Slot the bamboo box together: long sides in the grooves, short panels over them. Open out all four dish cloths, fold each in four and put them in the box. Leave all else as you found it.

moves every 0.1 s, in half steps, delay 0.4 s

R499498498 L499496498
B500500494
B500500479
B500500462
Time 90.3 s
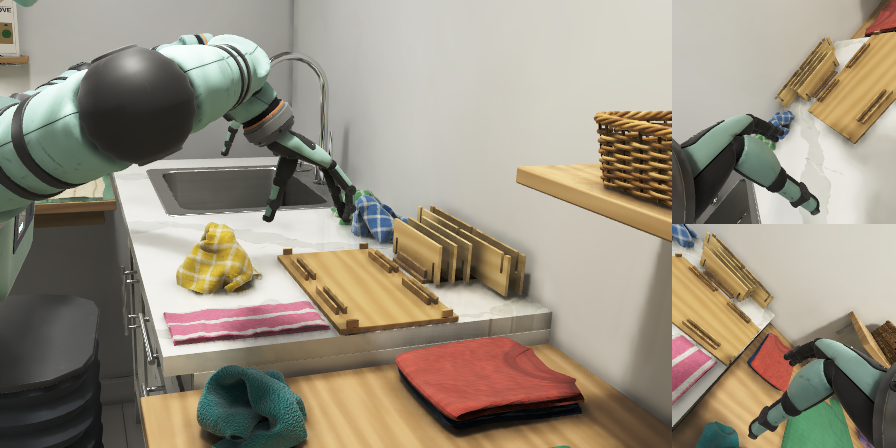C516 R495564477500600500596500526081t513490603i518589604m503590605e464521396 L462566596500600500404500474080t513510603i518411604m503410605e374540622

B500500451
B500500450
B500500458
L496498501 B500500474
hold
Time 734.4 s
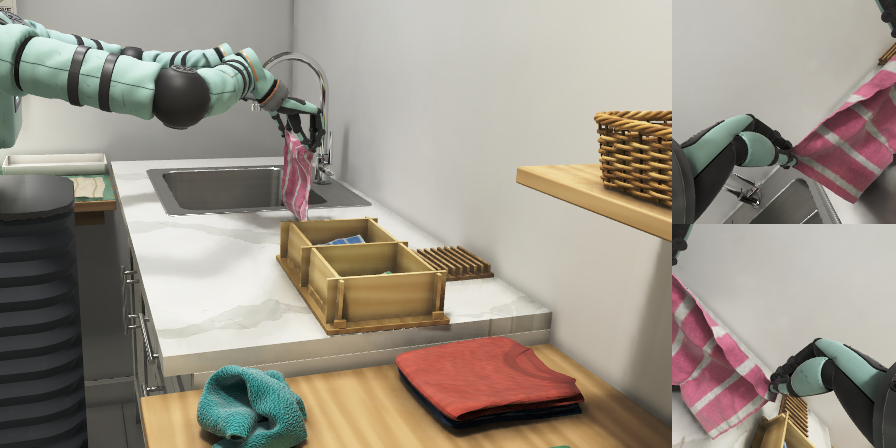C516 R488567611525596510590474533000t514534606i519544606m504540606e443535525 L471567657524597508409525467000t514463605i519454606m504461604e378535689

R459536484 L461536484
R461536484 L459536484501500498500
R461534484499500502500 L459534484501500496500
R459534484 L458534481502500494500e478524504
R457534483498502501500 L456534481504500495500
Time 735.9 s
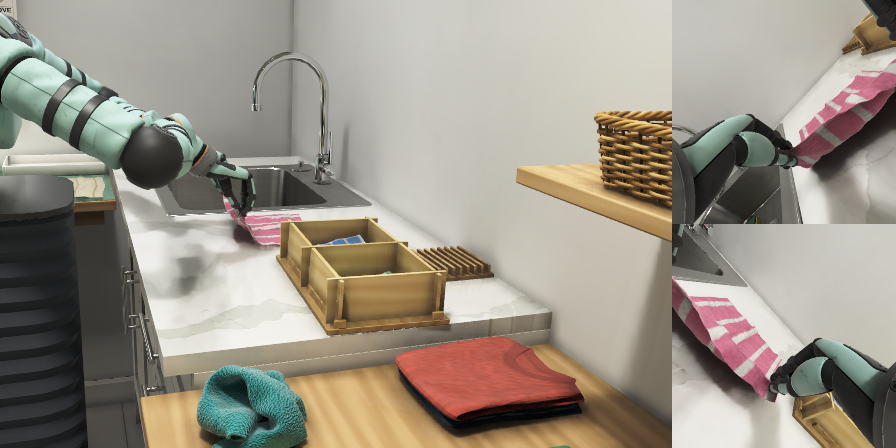C516 R455598599521598508592478533000t514534606i519544606m504540606e434556513 L437598644536592513413538468000t514463605i519454606m504461604e357560692

R468512488498500506500 L469514487
R470512489498500508500 L470512487
R474512488498500508500 L474510490
R479512492 L479512492
R487512494 L487512494
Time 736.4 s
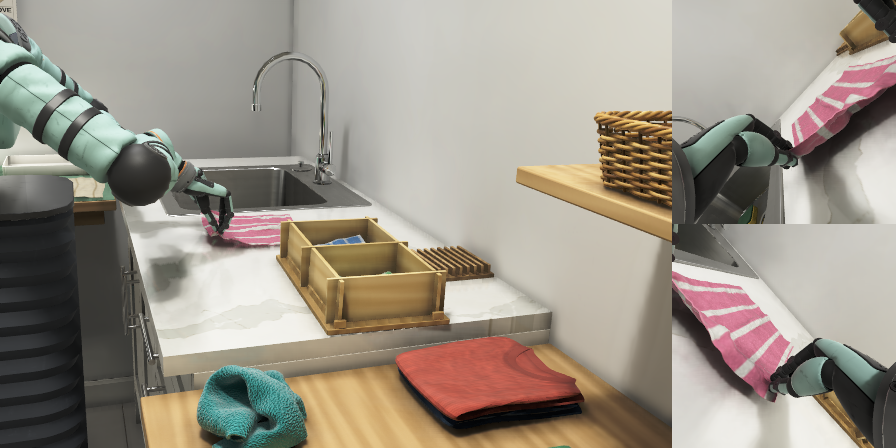C516 R444605595516598506593483534000t514534606i519544606m504540606e430561511 L427605640539591513415542469000t514463605i519454606m504461604e350566690

R493510496 L490510497
R496506499 L494508498
hold
hold
hold
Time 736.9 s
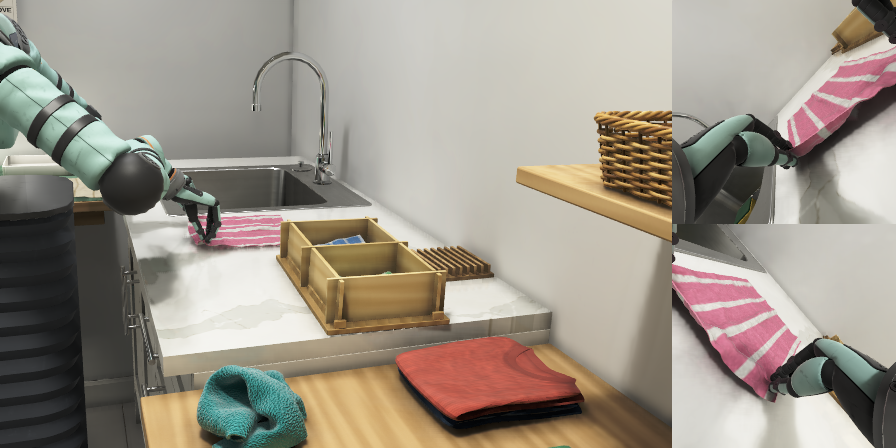C516 R440609593513599505593486534000t514534606i519544606m504540606e428564510 L422609639539591513415542469000t514463605i519454606m504461604e347569689

hold
Lm500502499
Rt499508497i499497498m499501499 Lt500494498i498505498m500497500
R497498497t499495499i499509501m499512501 Lt499507499i498495499m500488501
Rt499487499i499513500m500517500 Lt499515499i499486500m500483501
Rt499484499i499515499m500514499 Lt500517499i499487499m500486500
Rt499489500i500508499m500509499 Lt500514499i500491499m500490500
Lt500507500i500498499
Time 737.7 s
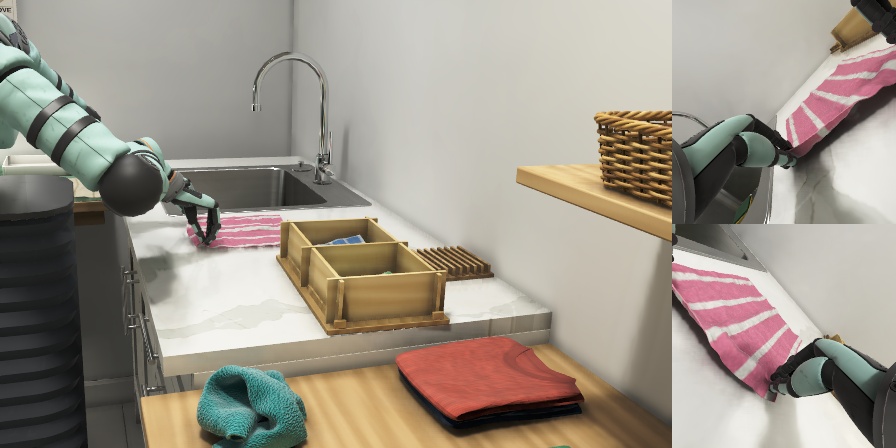C516 R440609593513599505593486534000t514535605i518546606m503543606e428564510 L422609639539591513415542469000t513463605i518453606m504457604e347569689

Rm500502500 Lt500502500
hold
hold
hold
R498496499 L497496497e506496502
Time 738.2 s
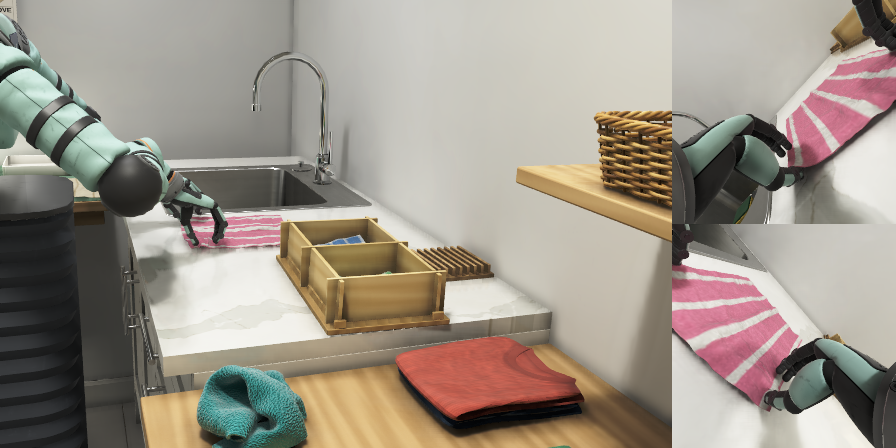C516 R440610593513599505593486534027t512520605i518559606m503558605e428564510 L422609639539591514415542469026t513480604i518441605m503441605e347569689

hold
R496494499 L496494499
R494492498 L494494498
R493490496 L492490498
R491486495 L491484495
R489482495e504494501 L491480495
R491480495 L491480495499500502500
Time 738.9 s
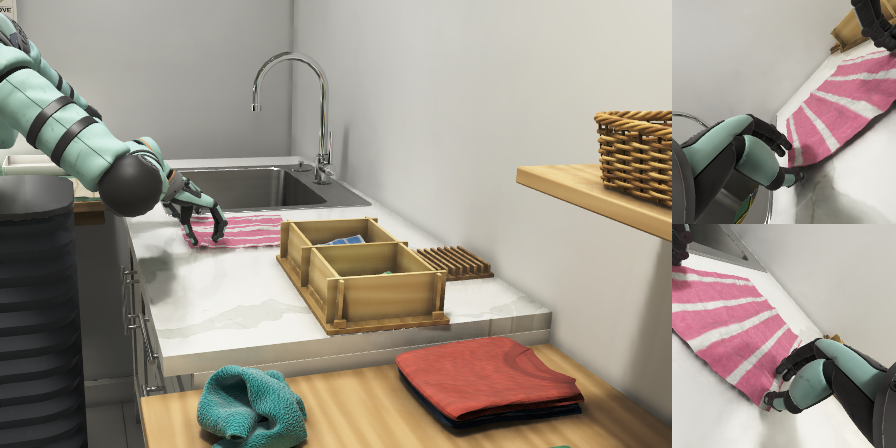C516 R439609593513599505593486534027t512520605i518559606m503558605e428565510 L422609638539591513415541469026t513480604i518441605m503441605e347569689

R496476499 L496476499498500506500
R500472500 L502472501497500510500
R505472504 L510470503496500513500
R515472506499500502500 L517472505493500517500e526480505
R528474512499500504500 L531476509492500519500e535472508
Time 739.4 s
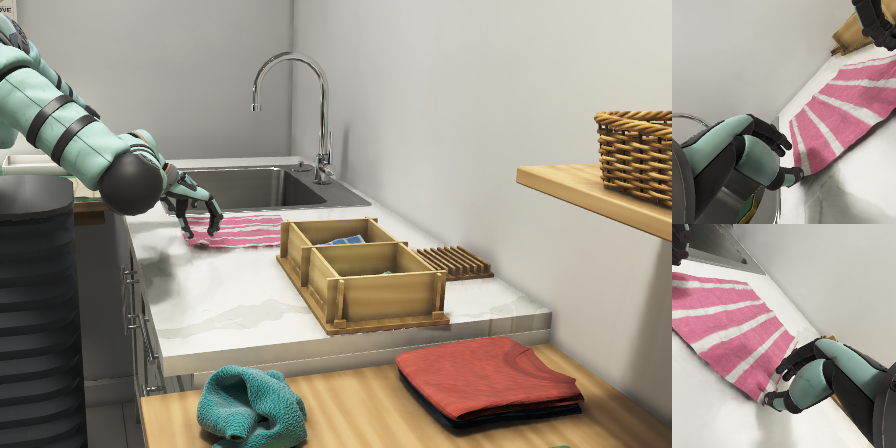C516 R437604592513599505593486534027t512520605i518559606m503558605e429564509 L420604638537592513414540468026t513480604i518441605m503441605e346568690

R539478518496502505500 L544478513492500521500e542466506
R546480520496502507500 L550480515492502521500
R546482520498502508500 L547480516492502521500
R535484517498502506500 L538482513493502517500
R524486511499500504500 L527486508497502512500
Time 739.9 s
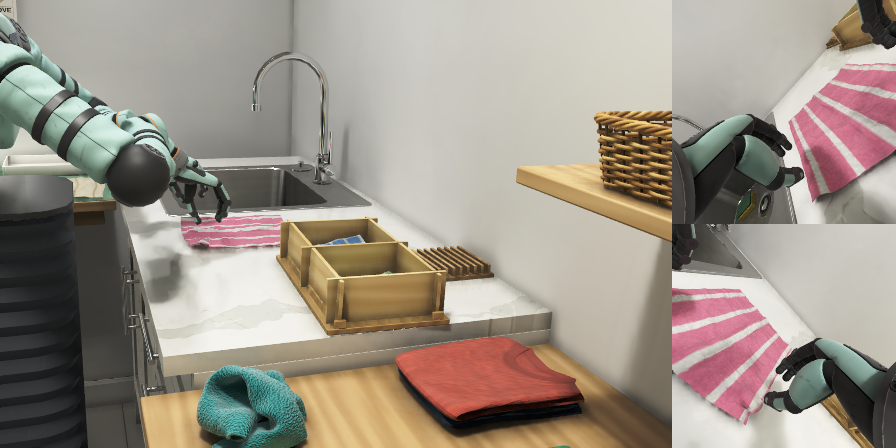C516 R443598595510599504594489533027t512520605i518559606m503558605e432559512 L427598640522597507408523467026t513480604i518441605m503441605e354562691

L512490501498500506500
R500494500
L498498499
hold
hold
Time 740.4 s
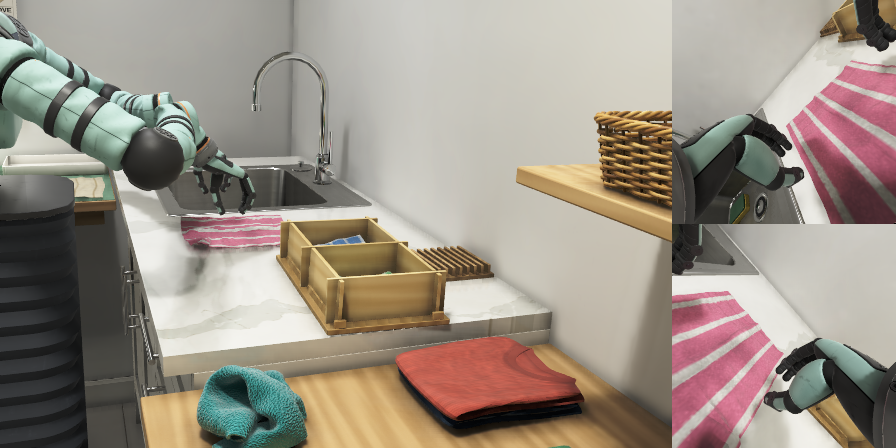C516 R452595599505600502594495533027t512520605i518559606m503558605e435555516 L436595643508600502406508467026t513480604i518441605m503441605e362556691

hold
R498500499
R498500499
hold
hold
R502504501500502500500t500496500i500505500m500505500 L504502499499502502500t500506500i500494500m500494500
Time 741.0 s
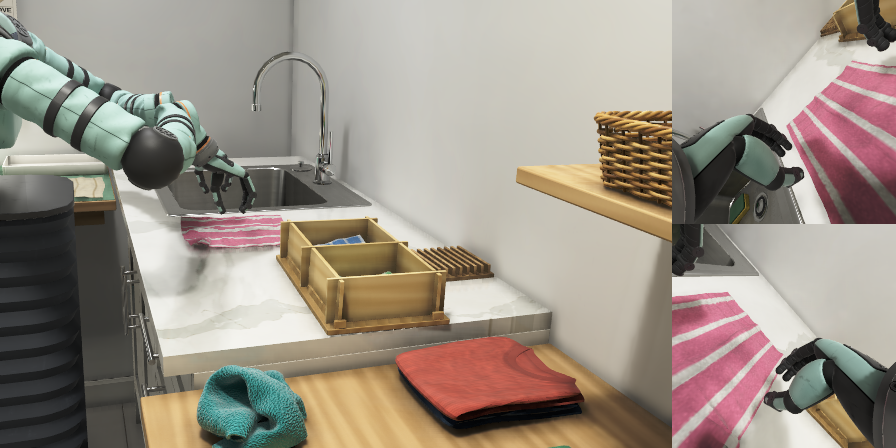C516 R452595599505600502594495533027t512520605i518559606m503558605e435555516 L436595643508600502406508467026t513480604i518441605m503441605e362556691

R508510502499502502500t500492500i500508500m500508500 L512510501499504504500t500508500i500492500m500492500
R512518503499504504500 L520518502498506506500
R513524504499504504500 L529524502498508506500m500497500
R513526504499504504500e500502508 L530526503498508506500
R514526502499504504500 L527526502498508506500
R510526501499504502500 L518526501499506504500
